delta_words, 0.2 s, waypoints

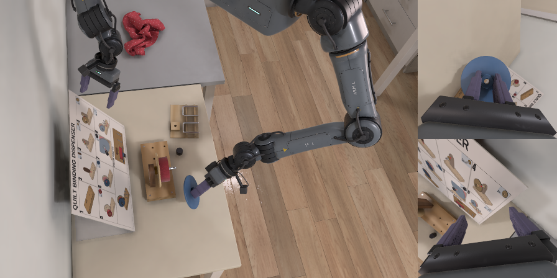R -277 1067 755, -28 91 -31, -87 -11 48, 94. L 69 1206 482, -67 64 -37, -41 -74 -53, 28. Base. Camera 1299, 8 87 49, 100 -9 0

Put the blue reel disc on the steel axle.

R right 0 L left 7 up 3 away 16 tipaway 5 ccw 5 tipleft 6 close 28 B500500500
